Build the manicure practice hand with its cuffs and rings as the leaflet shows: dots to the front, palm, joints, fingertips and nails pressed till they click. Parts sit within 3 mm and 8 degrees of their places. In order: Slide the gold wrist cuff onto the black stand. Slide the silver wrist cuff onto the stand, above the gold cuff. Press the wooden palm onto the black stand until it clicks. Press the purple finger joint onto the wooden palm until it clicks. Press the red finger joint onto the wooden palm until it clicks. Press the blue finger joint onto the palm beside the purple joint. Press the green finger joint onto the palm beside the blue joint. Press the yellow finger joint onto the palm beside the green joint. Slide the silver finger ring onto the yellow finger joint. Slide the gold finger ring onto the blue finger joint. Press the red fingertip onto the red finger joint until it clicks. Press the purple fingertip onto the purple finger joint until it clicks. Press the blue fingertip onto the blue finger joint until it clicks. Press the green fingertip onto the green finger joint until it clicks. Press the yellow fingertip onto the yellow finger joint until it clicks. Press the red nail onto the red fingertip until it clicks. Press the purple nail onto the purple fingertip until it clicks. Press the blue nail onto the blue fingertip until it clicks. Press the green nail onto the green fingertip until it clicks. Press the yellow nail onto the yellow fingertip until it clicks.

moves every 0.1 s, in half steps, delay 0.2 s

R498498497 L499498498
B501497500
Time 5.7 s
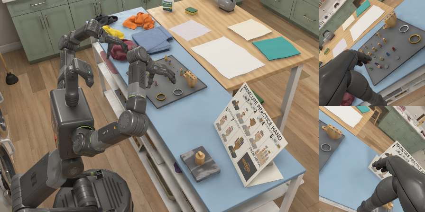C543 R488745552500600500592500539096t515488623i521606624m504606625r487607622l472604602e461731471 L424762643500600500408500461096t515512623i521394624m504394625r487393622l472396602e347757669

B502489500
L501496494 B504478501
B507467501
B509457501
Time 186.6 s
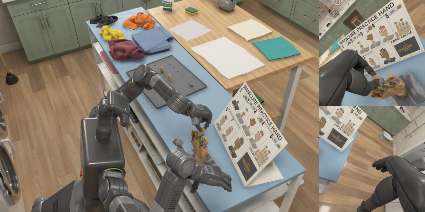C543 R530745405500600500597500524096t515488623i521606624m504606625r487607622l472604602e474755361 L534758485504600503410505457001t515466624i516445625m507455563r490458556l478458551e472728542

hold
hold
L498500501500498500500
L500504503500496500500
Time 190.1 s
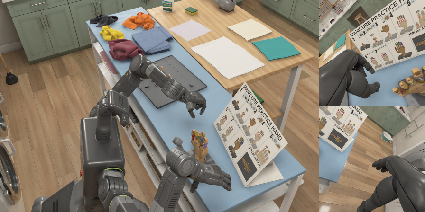C543 R530745406500600500597500524096t515488623i521606624m504606625r487607622l472604602e474755360 L528758514505600503411505454012t515472624i515434626m507456574r490459563l478461559e464730571

L472522608500498500500e452530585
L472524608e451536581
L472524608e446540577
L472524608e442544572
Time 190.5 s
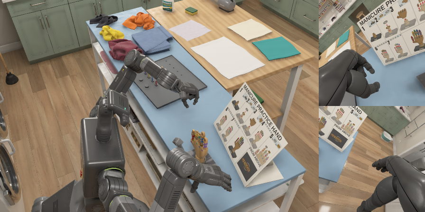C543 R530745405500600500597500524096t515488623i521606624m504606625r487607622l472604602e474755360 L522763536505600503412506453012t515472624i515434626m507456574r490459566l478461559e453737590

L472524608502498499500e440546566
L473524609e436548562
L472522608e433552557
L470524609e434554549
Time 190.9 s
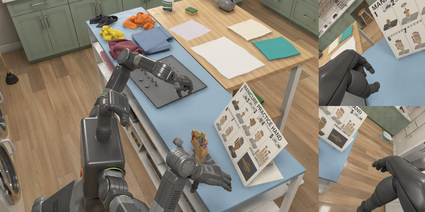C543 R530745405500600500597500524096t515488623i521606624m504606625r487607622l472604602e474755360 L517768556505600503412506453012t515472624i515434626m507456574r490459566l478461559e444744601

L473524609e433552541
L473524606500498500500e437550533
L472524608e438550528
L472524608e437550523
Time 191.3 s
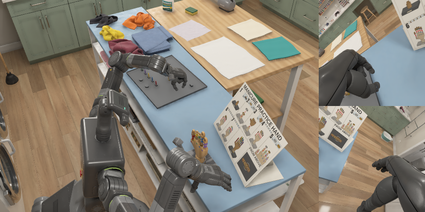C543 R530745406500600500597500524096t515488623i521606624m504606625r487607622l472604602e474755360 L511774581505600503412506452012t515472624i515434626m507456574r490459566l478461559e426757613

L472522608e439542516
L472522608500498500500
L472520605
L472524608502498499500
